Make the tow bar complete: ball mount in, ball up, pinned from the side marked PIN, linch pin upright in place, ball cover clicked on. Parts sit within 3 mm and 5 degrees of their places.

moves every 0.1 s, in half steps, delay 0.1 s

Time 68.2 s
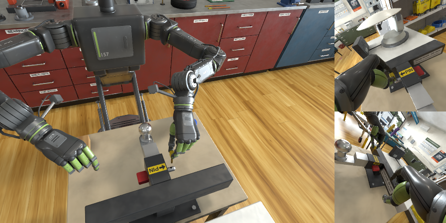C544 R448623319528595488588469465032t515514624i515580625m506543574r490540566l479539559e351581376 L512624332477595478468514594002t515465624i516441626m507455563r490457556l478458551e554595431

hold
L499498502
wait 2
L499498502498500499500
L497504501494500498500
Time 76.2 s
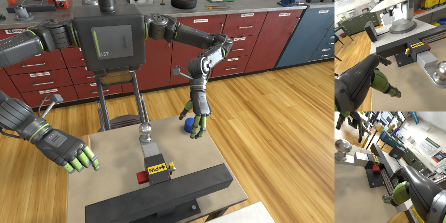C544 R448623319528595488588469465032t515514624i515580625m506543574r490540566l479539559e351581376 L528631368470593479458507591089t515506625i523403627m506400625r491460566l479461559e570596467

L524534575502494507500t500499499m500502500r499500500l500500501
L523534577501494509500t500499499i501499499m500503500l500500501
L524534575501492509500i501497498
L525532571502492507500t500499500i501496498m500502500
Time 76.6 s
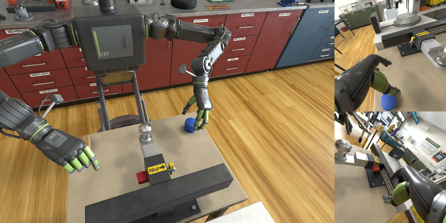C544 R448623319528595488588469465032t515514624i515580625m506543574r490540566l479539559e352581376 L534640385465591478452503588084t515503624i523405627m506403625r490460566l479461560e572591489

L519526558502496505500t500499500i500496498
L513518541502498505500i500494498
L506510524501498503500t500495500m500502500l500500499
L502504511t499500500i501495498m500501500l501500500
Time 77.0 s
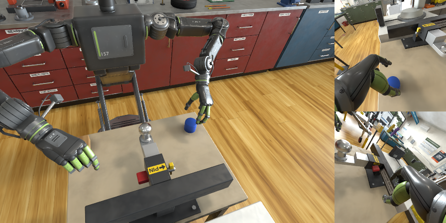C544 R448623319528595488588469465032t515514624i515580625m506543574r490540566l479539559e352581376 L537645396462590478449500586082t515502624i523404627m506404625r490460566l479461560e570587499

Lt500501500i501497498l501500500
Li500497498l500500501
Li500497498
Li500496498
hold
Lt500497500i500492498m500501500l501500499
Lt500492501i500495499m500503500r500500498l501500498
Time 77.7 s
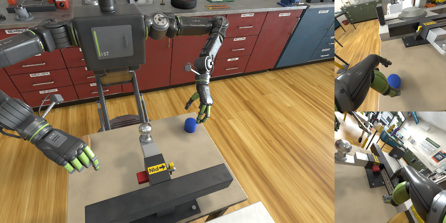C544 R448623319528595488588469465032t515514624i515580625m506543574r490540566l479539559e352581376 L537645397462590478449500586082t515502624i523405627m506405625r490460566l478461560e570586499

L496498499t500487501i500499500m500506500r500500497l501500497
Lt500503500i501501499m500499500r500500501l500500501
Lr500500502l500500501
Lt500509499
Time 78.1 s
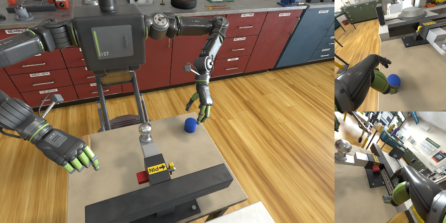C544 R448623319528595488588469465032t515514624i515580625m506543574r490540566l479539559e352581376 L537645397462590478449500586072t515493625i523402627m506409625r490460564l479461558e570587498

Li500502499m500498500
L499508502
L499524504
L497536503t500497500i500501500m500502500
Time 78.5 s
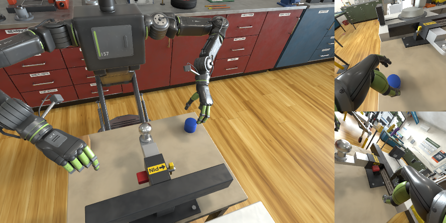C544 R448623319528595488588469465032t515514624i515580625m506543574r490540566l479539559e352581376 L537647397463590478449500586082t515502624i524404625m506405625r490460566l479461559e570587498

L497538501t500499500i500501500m500501500
L497536501t500497500i500503500m500502500
L499534502t500499500i500502500
L499532502t500497500i500502500m500502500
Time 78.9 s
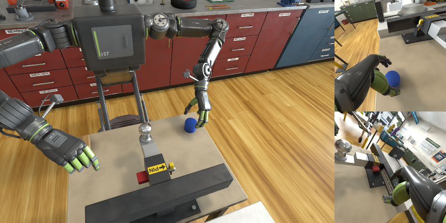C544 R448623319528595488588469465032t515514624i515580625m506543574r490540566l479539559e352581376 L537654397462590478449500586079t515500624i524406625m506406625r490460566l479461559e571589497

L499530502t500499500m500501500
L497522501
L497510501t500501500
hold
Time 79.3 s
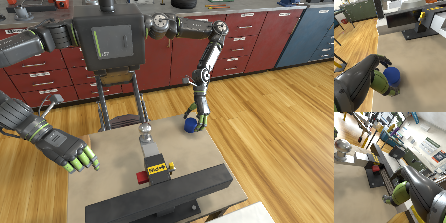C544 R448623319528595488588469465032t515514624i515580625m506543574r490540566l479539559e352581376 L537661397462590478449500586075t515498625i524407625m506408625r490460566l479461559e571592495

hold
Lt500496500i500506500m500505500
hold
Lt500496500i500506500m500505500
Lt500496500i500506500m500505500
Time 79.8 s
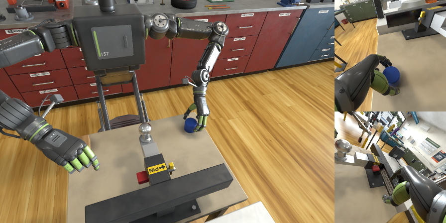C544 R448623319528595488588469465032t515514624i515580625m506543574r490540566l479539559e352581376 L537661397462590478449500586069t515496625i524412625m506411625r490460566l479461559e571592495

Lt500496500i500506500m500505500
Lt500496500i500506500m500505500
Lt500496500i500505500m500505500
Lt500496500i500505500m500505500
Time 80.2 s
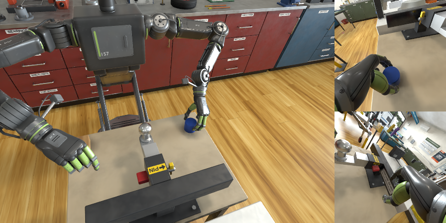C544 R448623319528595488588469465032t515514624i515580625m506543574r490540566l479539559e352581376 L537661397462590478449500586058t515491625i524419625m506417625r490460566l479461559e571592495

Lt500496500i500505500m500505500
Lt500501500i500505500m500505500
Lt500491499i500503500m500504499
Lt502471495i499511498m500512497r500500498l500500498
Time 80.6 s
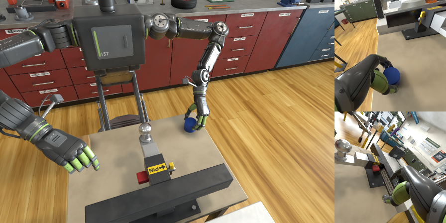C544 R448623319528595488588469465032t515514624i515580625m506543574r490540566l479539559e352581376 L537661397462590478449500586053t515491625i524424625m506422626r490460566l479461559e571592495

Lt504453486i498519495m500519493r500500497l501500497
Lt505451483i498523494m500522492
Lt505450482i497526493m499526491r500500497l501499497
Lr500500497
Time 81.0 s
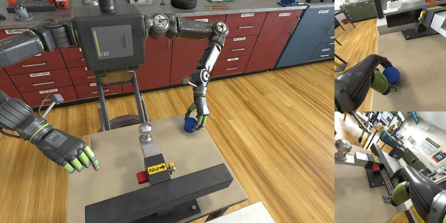C544 R448623319528595488588469465032t515514624i515580625m506543574r490540566l479539559e352581376 L537661397462590478449500586049t515487624i524424625m506422625r490460564l479461557e571592495

Ll500500498
Lt504451482r500500497l500500498
hold
L499486502r500499497l500499498
